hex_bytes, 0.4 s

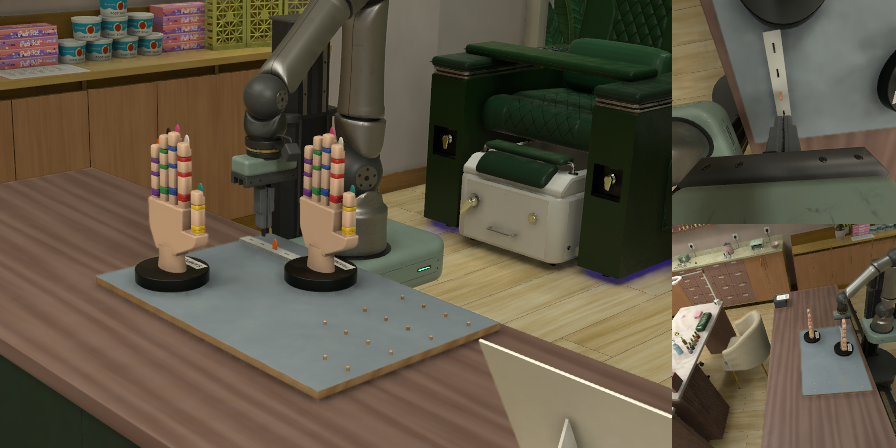R -110 602 1900, 0 100 0, -77 0 -64, 1. Base. Camera 670, 1 30 95, 100 -3 0

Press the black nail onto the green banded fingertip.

9738123FB809803831FFF800800800
